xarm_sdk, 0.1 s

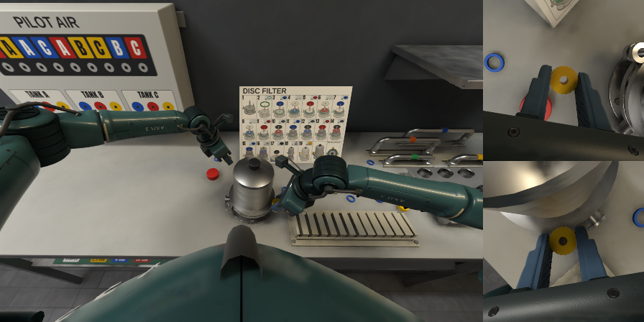R 381 -109 83, 22 33 -92, 86 -51 2, 26. L 557 52 91, 21 -33 -92, -86 -51 -1, 27. Base. Head 0 47. Camera 108 0 555, 68 0 -73, 0 -100 0
right.set_servo_cartesian([380.7, -109.2, 82.9, 179.0, -23.3, 59.7])
right.set_gripper_position(201)
left.set_servo_cartesian([556.6, 52.3, 90.8, -179.4, -23.0, -59.5])
left.set_gripper_position(205)
base.move(0.0, 0.0, 0.0)
head.move(0.0, 46.9)

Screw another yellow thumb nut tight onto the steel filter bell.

right.set_servo_cartesian([380.6, -109.1, 79.0, 179.0, -23.0, 59.6])
right.set_gripper_position(0)
left.set_servo_cartesian([497.3, 55.1, 109.8, -179.8, -22.7, -54.3])
left.set_gripper_position(0)
